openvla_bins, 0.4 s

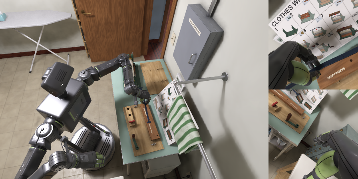R -232 386 848, -2 58 81, 96 -20 17, 96, tips 15 -12 123, 21 106 124, 4 106 125, -13 107 122, -28 104 102. L 83 101 1203, 3 58 81, -98 18 -10, 7, tips 15 -35 124, 24 -56 125, 6 -57 125, -10 -42 56, -22 -41 51. Base. Camera 1212, 3 -58 -81

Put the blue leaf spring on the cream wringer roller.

128 128 128 128 128 128 255 128 128 128 128 128 128 128 128 128 128 128 128 128 128 128 129 43 137 128 130 132 0 128 128 128 128 128 128 128 128 128 128 128 128 128 128 128 128 128 128
